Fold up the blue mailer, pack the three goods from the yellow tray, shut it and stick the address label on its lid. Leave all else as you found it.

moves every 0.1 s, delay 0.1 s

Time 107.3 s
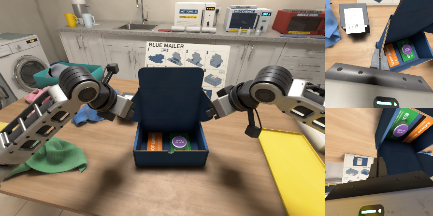C537 R538580349478577560408504462002e607555278 L475580349522577560592503462002e412575282

R486504495503529503500 L514504495504471496500
R487505495505525503500 L512505495506475497500
R493508493511514503500 L507508493511486498500e507510495
R498512491516503501500 L502512491516496499500
R500513490517500500500 L500513490518500500500
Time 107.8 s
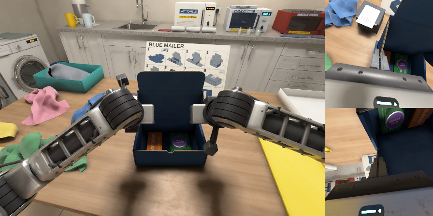C537 R532583345501564576400500502002e600564281 L480583345498565576600500503002e420581281

R500514491517500500500 L500514491518500500500
R500515492518500500500 L500514493518500500500
R500515493518500500500e504515484 L500514493518500500500
R500515494517500500500e502514486 L500514494518500501500
R501513495515500500500e500513488 L500513496516500501500
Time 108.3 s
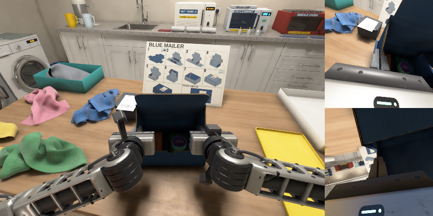C537 R532590341501533594400499501002e602573272 L480590340498533594600498502002e413589269

R500508497508500500500 L500507498
L500502499502500500500
hold
hold
R500501500499500500520
hold
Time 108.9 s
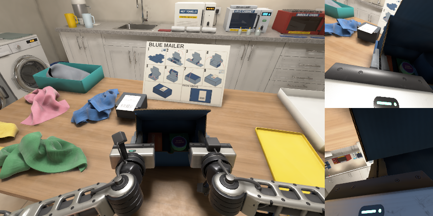C537 R532592340501522598400499501002e602575270 L480593339499522597600499502002e412590266

hold
hold
R500499494500500500504
R501499476
R501498465
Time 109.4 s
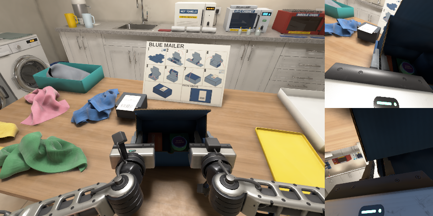C537 R532593337501523597400499501026e603576268 L480593339499522597600499502002e412590266

R500498475
R507497491499498498497
R528495502495493494500e534467487
R543491509491488490500e549444477
R541486517488484486500e543438475
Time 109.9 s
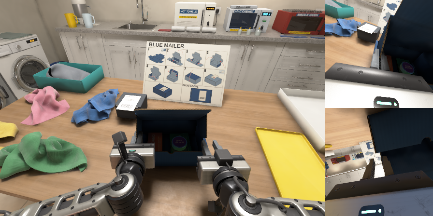C537 R540591329495528596400505494023e616564260 L481593339499522597600499502002e412590266

R531483523486482484500e529445480
R521481524486483485500e516456490
R515480523487483485509e508466498
R508479517487483485500e503475504
R503477511487483485500
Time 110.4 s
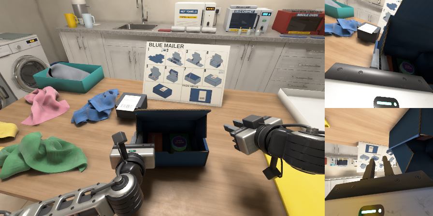C537 R555581341479554581413527459032e625541256 L480593339499522597600499502002e412590266

R497474505486482485513
R492471500485481484500
R488469497485481483513
R487469496485480483500
R483471497484480483512
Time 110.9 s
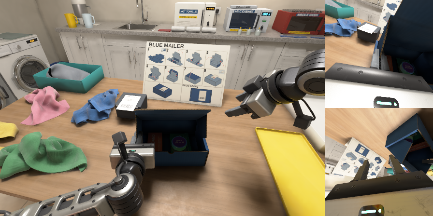C537 R551564343475580554443534425058e618530269 L480593339499522597600499502002e412590266

R475476499484480482500
R464483502485480483510
R453492505487482484500
R446499506488484485509e435481541
R442501507489485487500e429484534
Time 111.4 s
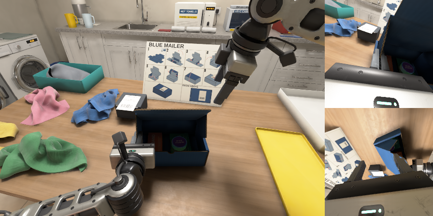C537 R532554344490597522485520403089e591519293 L480593339498522597600499502002e412590266

R441503506492489490500e430489525
R440506503496494495500
R454511495498498498500
R479518485496500500500
R496525482494500501500
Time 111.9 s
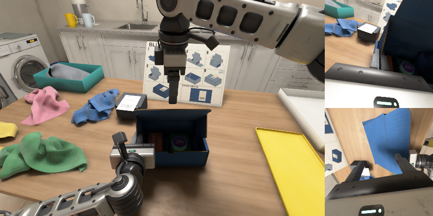C537 R504558344501600509501509400089e564518302 L481593339499522597600499502002e413590266

R500529485491500501500
R500532490489500500500
R500534495489500500500
R500535501489501500500
R500534507489501500500
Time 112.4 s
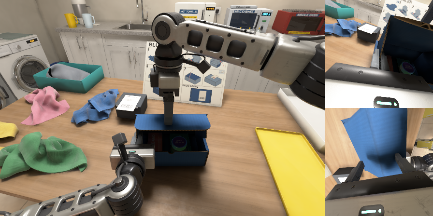C537 R504574338500599489501489401089e562528303 L480593339499521598600499502002e412590266

R500529513490500500493
R500522517491500500500
R500514516494500500500 L500500500499500500520
hold
hold
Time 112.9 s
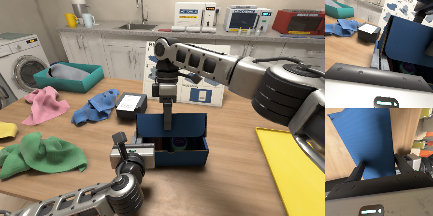C537 R504584344500596471501471404083e549533304 L480593340498522597600499502016e413590266

R501503502
L500500490500500500504
R501503502501501500500 L500499470
R501505501505501500500 L500499466e496505488
R501509499511501500500e527498501 L500499480
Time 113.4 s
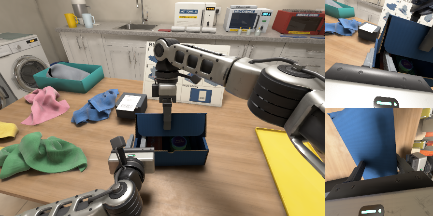C537 R504584344500596473501473404083e551534304 L481592331499523597600499502026e411592263

R501512497515501500497 L488497494500502506500
R502514496516500500500 L468493500501506517500
R501514496514500500500 L457490506502509526497
R501515496513500500500 L460491511502510529500
R501515495511500500504 L471494518502510530500e468464501
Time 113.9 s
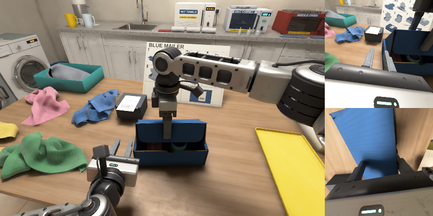C537 R504590342500600500500500400081e565534303 L467589330502521598596528492023e393579260

R501516494507500500500 L482498524502510530500e481472507
R501515495502500500504 L490500529502509529500e491479511
R501512494495500500500 L495501531502509528500
R501509496493500501500 L498502531502509527504
R501508497 L499502531502509527500
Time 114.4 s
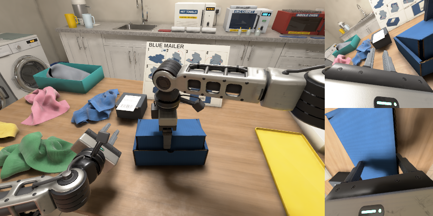C537 R503594339500600508501508400092e568535303 L459588344509520598563574479023e388567265

L499502530502509527504
L499502530501509527500
L499503531501509526500
L500505533502509525500e507487518
L501512534501507520500e511492519
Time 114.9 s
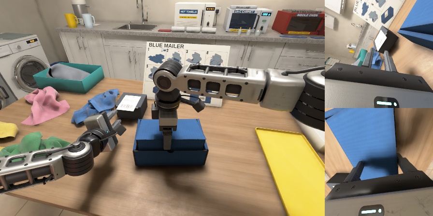C537 R503594339500600507501507400092e568535303 L459589361515522596515596475029e390560274

Re498499500 L503519534500504513500e517501518
L503518525500502507503e515505513
L501509511e507503505
L500503502e501501501
hold
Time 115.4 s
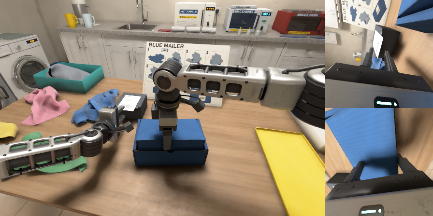C537 R503595339500600507501507400092e568534303 L460596373517524596496597476032e396561279

hold
hold
hold
L502503510500500500497
L503505520500500500494
L504505522
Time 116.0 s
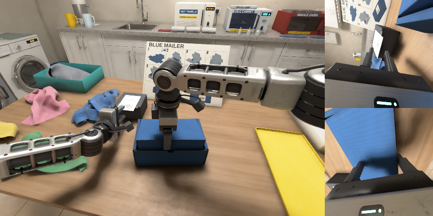C537 R503594339499600507501507400092e568534303 L460597376517524596496597476026e398561281

L503505518
L502504512
L501502506500500500474
hold
hold
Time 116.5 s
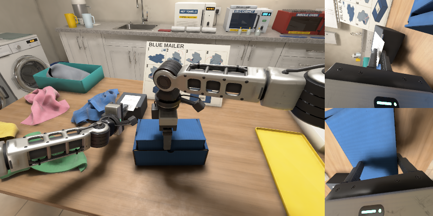C537 R503594339499600507501507400092e568534303 L461597383517523596496597477000e402562284

L500506500
R501501499 L500504498
R501481497 L498493489499500500500
R502462495497503500483 L496479477500500500500
R506468494496515505500 L496464466503499499500e476484486
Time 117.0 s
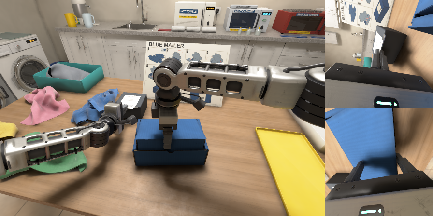C537 R504589338500600505500505400090e569530302 L461595380517523596496597477000e398560281

R510489496493528511480 L499461465505498499500e480485487
R512501498492534514500 L506472459503496500500e488494490
R511501497492535513485 L512484452502493500500e497504495
R511499497492535513500 L517492449502492500500
R512500499492535513484 L522496451502492500500
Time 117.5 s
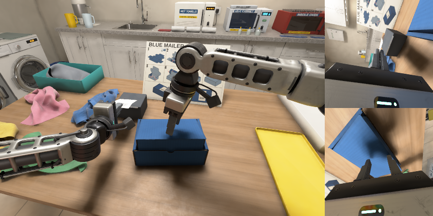C537 R509583336479598498448488416044e584535298 L464580357509518598498598483000e393559277

R512500499493534513500e531508485 L530499459502493500500
R511500499493534513485e531504483 L538501469501494500500
R512500500492535513500 L547503480
R512500500492534513487 L553505488500498500500e555519521
R511502500493531512500 L555505493e557514518
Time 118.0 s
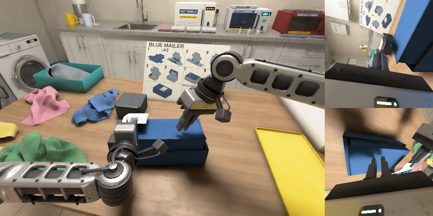C537 R516583335456590507414461468000e600538289 L484580340500516599500599484000e416571287

R510505500494527510500 L551504495e552511512
R506512500497516506500 L531503497
R502518500499505502500
R500521501
R500522501500500500500
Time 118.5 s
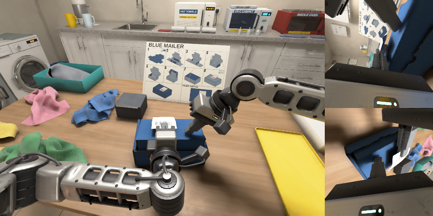C537 R519589335449584516414448499000e605543284 L501582338499516599500599484000e430575290

R500522500
R500521501
R500513501
R500505500
hold
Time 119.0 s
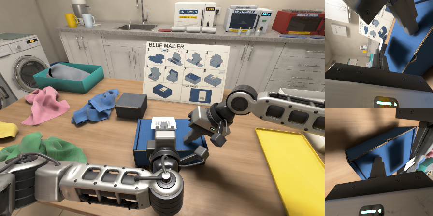C537 R519597336449584517415448499000e605546283 L501582338499516599500599484000e430575290

hold
hold
hold
L500501502
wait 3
R500486500
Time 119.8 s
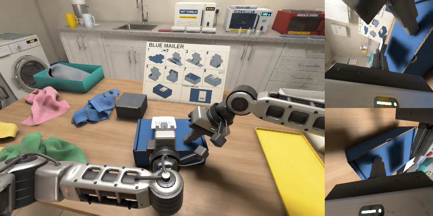C537 R519597336449584517415448499000e605546283 L501582338499516599500599484000e430575290

R500471504 L500502500
R497474525 L501508498
R493489546 L502516497499499500500
R486498551500499500500e464499526 L501519497498499500500
R479500543e461497525 L500517496497500500500
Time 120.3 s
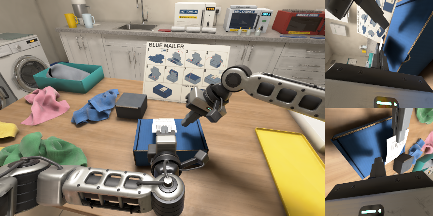C537 R516589351449584516414448499000e595543291 L502588337498517598500598483000e431577288

R469501525 L500515495497500500500
R462504511 L500515496
R468510504 L500509497499500500500
R479517501
R491519500
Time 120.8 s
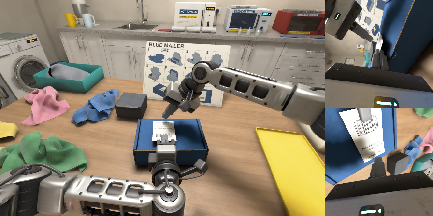C537 R500593359449585516414449499000e579545299 L502593335498520598500598480000e431579286

R498517500 L500500500500500500510
R500510500 L500500500500500500509
hold
hold
L501500497
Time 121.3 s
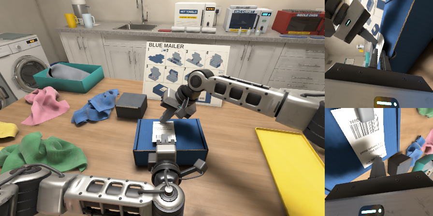C537 R499596359449584516415448498000e578547299 L502593336498520598500598480008e431580287

L501499483
L499500470e503506495
L494509472500500500503e498507493
L490518483500500500492e492508491
L488521497e490505493
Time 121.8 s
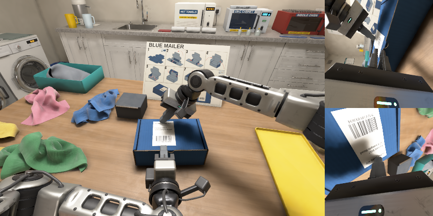C537 R499596359448584516415448498000e578547299 L499597324498520598500598480007e429583283

R500506499 L490519507
R500506490 L494512507
R500507480
R500508472e516498494
R500508470
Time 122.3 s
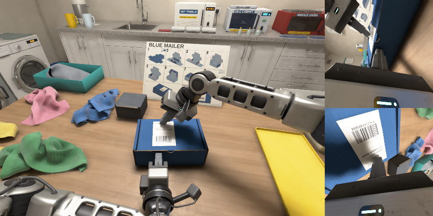C537 R500596353448584518415448498000e583546297 L497602325499520598500598480000e427583282

R500508470
R500509470
R500509470
R500509470
R500509469
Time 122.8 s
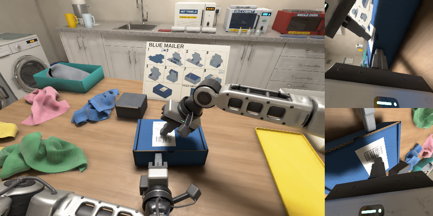C537 R500596341448583519415448498000e590546294 L497602325498520598500598480000e427583282

R499509470
R499509479
hold
hold
hold
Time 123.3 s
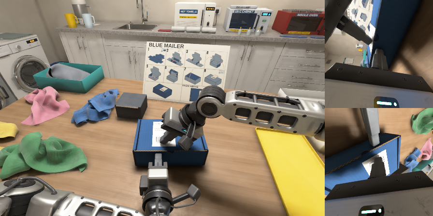C537 R500597334448584519415448498000e593546292 L497602325498520598500598480000e427583282

R500488493 L500499498
R502470493497499499522 L498499491500499500515
R517466502e513481495 L490495483e490508488
R534476506499500500532 L479491480500500500532e477511478
R541480509 L468487487e464507474
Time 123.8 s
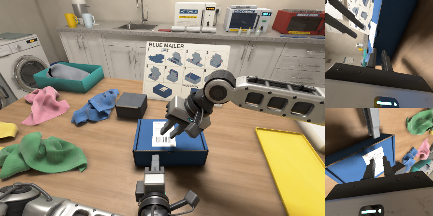C537 R508585334449584516414448499044e598540290 L492600319498521598500598479041e422587277

R541481508500500500522 L460484496500500500525e457495480
R541482508 L457483499e455483487
R538483508 L460484500e459479490
R523490505 L476490500
L492497500
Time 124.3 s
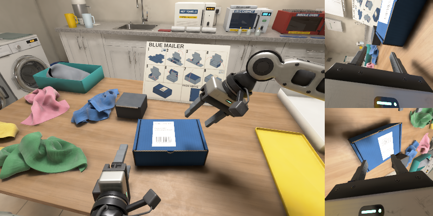C537 R527576338449584516415448499066e609537281 L472592317498521598500598479066e401580269

hold
hold
R500500500
hold
hold
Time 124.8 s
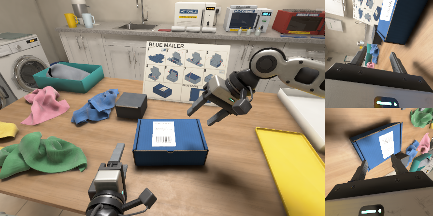C537 R527576338449584516414448499066e609537281 L472592317498521598500598479066e401580269

hold
hold
hold
hold
hold
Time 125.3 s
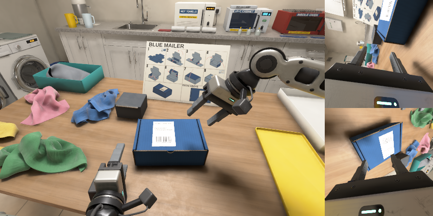C537 R527576338449584516414448499066e609537281 L472592317498521598500598479066e401580269

done
